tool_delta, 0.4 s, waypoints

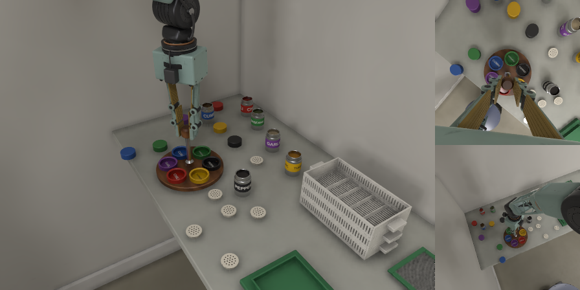R -105 541 870, 0 100 0, 91 0 -42, 32. Camera 694, -2 57 82, 100 3 0

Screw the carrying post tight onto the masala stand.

R500500499500500500513
